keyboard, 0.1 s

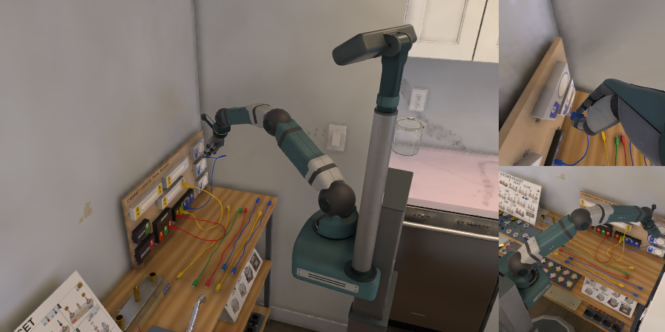R -193 844 1710, -61 78 -16, 40 47 79, 1, tips 14 35 123, 16 58 124, 7 45 62. Camera 1940, 0 47 89, 100 0 0

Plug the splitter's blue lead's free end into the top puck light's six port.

> a4 w1 x1
